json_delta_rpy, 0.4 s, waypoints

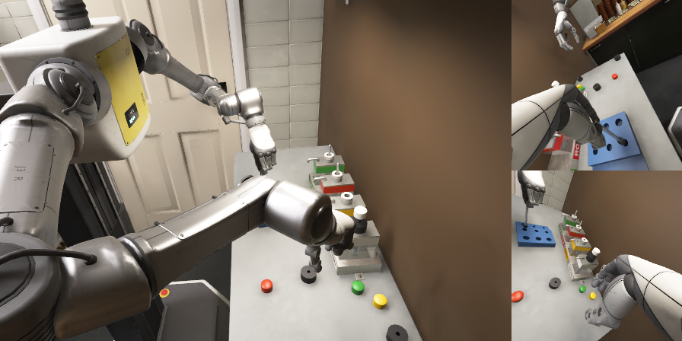R 550 -343 1099, 0 0 -100, 71 71 0, 42, tips 14 21 134, 26 79 135, 7 80 136, -11 43 71. L 439 89 1016, 1 -1 -100, -35 94 -1, 0, tips 18 -42 122, 19 -61 123, 7 -47 75, -11 -44 66. Base. Camera 431 -769 1615, -1 82 -57, 100 -3 -7

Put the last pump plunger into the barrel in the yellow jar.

{"right": {"position": {"x": 0.3, "y": -0.2, "z": -0.1}, "thumb": {"thumb_x": -0.5, "thumb_y": 0.2, "thumb_z": 0.0}, "index": {"index_x": 0.0, "index_y": 0.1, "index_z": 0.0}, "middle": {"middle_x": 0.0, "middle_y": 0.2, "middle_z": -0.4}, "ring": {"ring_x": 0.0, "ring_y": 0.6, "ring_z": -0.5}}, "left": {"position": {"x": 68.9, "y": -30.3, "z": 58.4}, "rotation": {"roll": -7.2, "pitch": -2.7, "yaw": 6.9}, "thumb": {"thumb_x": 0.7, "thumb_y": -10.7, "thumb_z": -4.0}, "index": {"index_x": 1.8, "index_y": 10.1, "index_z": -4.9}, "middle": {"middle_x": 0.1, "middle_y": 0.0, "middle_z": -5.0}, "ring": {"ring_x": 0.0, "ring_y": -1.3, "ring_z": -4.9}}, "base": {"forward": -0.1, "left": -0.1, "turn_left": 0.0}}
